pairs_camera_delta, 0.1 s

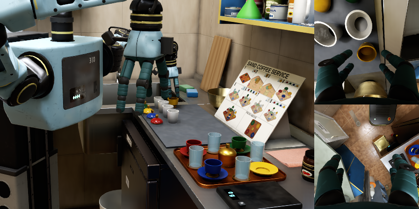R -25 -11 756, -3 96 27, 37 -23 90, 112, tips 19 -66 131, 19 66 131, -19 66 131, -19 -66 131. L 79 -57 1884, 11 96 27, -3 -27 96, 63, tips 19 40 131, 19 -39 131, -19 -40 131, -19 40 131. Base. Camera 526, 3 -96 -27

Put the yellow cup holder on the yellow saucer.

R: position x=+0 y=+0 z=+0 thumb thumb_x=+0 thumb_y=+0 thumb_z=+0 index index_x=+0 index_y=+0 index_z=+0 middle middle_x=+0 middle_y=+0 middle_z=+0 ring ring_x=+0 ring_y=+0 ring_z=+0 | L: position x=+0 y=+9 z=+3 rotation rx=-0.2 ry=+0.1 rz=-0.1 grip=-7 thumb thumb_x=+0 thumb_y=-5 thumb_z=+0 index index_x=+0 index_y=+5 index_z=+0 middle middle_x=+0 middle_y=+5 middle_z=+0 ring ring_x=+0 ring_y=-5 ring_z=+0 | base forward=+0 left=+0 turn_left=+0.0
